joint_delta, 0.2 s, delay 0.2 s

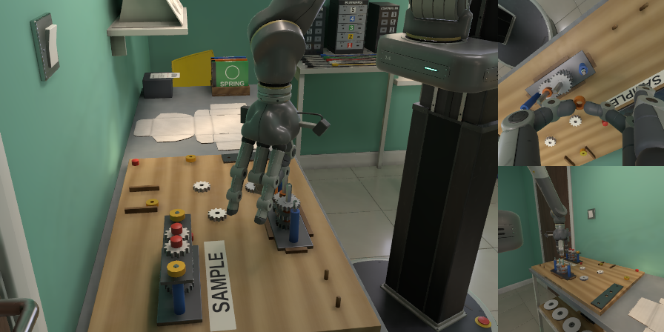R joints -26 42 -19 109 14 38 -49, 571 93 130, 1 0 -100, 86 51 1, 13, tips 0 -21 158, 30 103 173, 0 15 160, -30 95 176. Torso joints 847. Base. Camera 1016 761 555, -46 -78 -43, -86 51 0

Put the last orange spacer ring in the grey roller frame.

R459458464584542470610487t500506496i500504497m500491495r500499500 B500500500
